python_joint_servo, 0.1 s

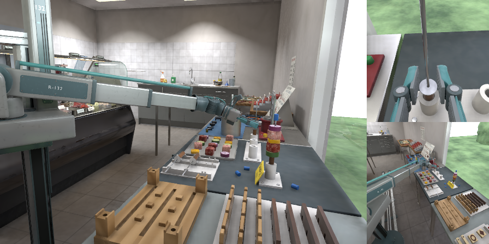R joints -72 82 207 206 -68 -42 -101, 503 930 928, 81 47 -34, 50 -87 0, 24. Torso joints 632. Base. Camera 1110 -117 1167, -71 67 -20, 68 73 3
arm.servo_j([-1.256, 1.438, 0.207, 0.206, -1.193, -0.739, -1.764])
arm.gripper.move(0.024)
torso.move(0.632)
base.move(0.000, 0.000, 0.000)

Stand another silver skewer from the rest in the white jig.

arm.servo_j([-1.270, 1.439, 0.199, 0.199, -1.189, -0.757, -1.760])
